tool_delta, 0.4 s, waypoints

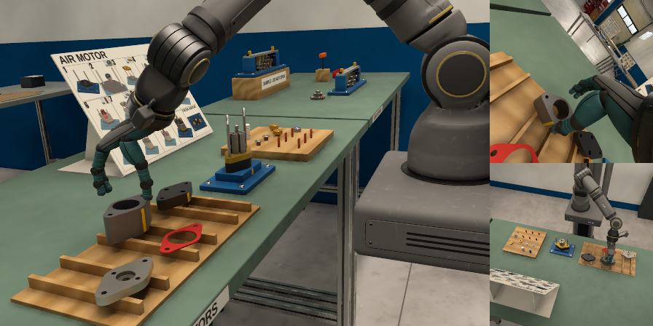R -187 226 636, 0 100 0, -91 0 41, 65, tips 13 0 105, 18 78 105, 3 78 105. Base. Camera 306, -2 29 96, 100 5 0

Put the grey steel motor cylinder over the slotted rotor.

R499499526t500500500i500500500m500500500
